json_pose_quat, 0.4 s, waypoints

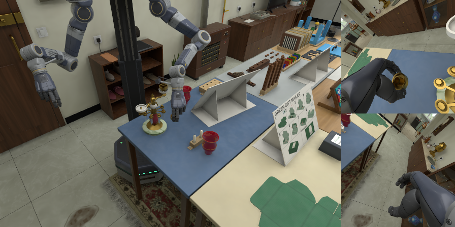R 434 -388 307, 1 1 -100, 93 38 1, 60, tips 15 9 124, 24 84 125, 6 84 125, -10 40 66, -21 39 59. L 491 182 162, 0 0 -100, -99 16 0, 42, tips 15 -19 124, 23 -76 126, 6 -76 125, -10 -41 57, -22 -41 52. Base. Camera 1386 -26 917, -76 16 -63, 20 98 0
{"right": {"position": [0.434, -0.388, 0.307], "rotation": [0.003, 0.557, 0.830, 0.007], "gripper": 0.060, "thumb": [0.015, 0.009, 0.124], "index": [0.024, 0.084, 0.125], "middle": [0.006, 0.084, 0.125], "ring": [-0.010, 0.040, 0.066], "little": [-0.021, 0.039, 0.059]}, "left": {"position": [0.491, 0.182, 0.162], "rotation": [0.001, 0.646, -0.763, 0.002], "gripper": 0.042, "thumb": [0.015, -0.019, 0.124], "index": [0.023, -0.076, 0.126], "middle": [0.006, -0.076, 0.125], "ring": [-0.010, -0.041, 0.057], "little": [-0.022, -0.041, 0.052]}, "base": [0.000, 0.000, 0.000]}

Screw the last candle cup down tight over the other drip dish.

{"right": {"position": [0.435, -0.387, 0.307], "rotation": [0.002, 0.557, 0.830, 0.006], "index": [0.023, 0.084, 0.125], "middle": [0.006, 0.085, 0.125], "ring": [-0.010, 0.041, 0.065]}, "left": {"position": [0.480, 0.127, 0.245], "rotation": [0.003, 0.712, -0.702, 0.002], "gripper": 0.028, "thumb": [0.016, -0.034, 0.121], "index": [0.023, -0.068, 0.124], "middle": [0.006, -0.068, 0.123], "ring": [-0.010, -0.042, 0.056], "little": [-0.021, -0.041, 0.052]}}
